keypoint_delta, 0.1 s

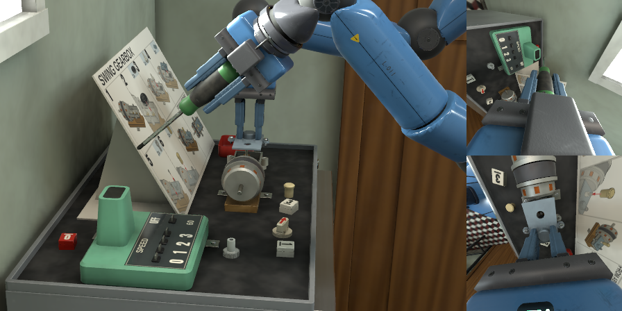R 39 485 1428, 0 100 0, -100 0 10, 25. L -35 296 1038, -70 67 25, -63 -74 23, 30. Base. Camera 596, 1 35 94, 100 -2 0

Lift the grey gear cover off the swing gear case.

R504484503476500503524501499 L500500500519521493481477507 B500500500
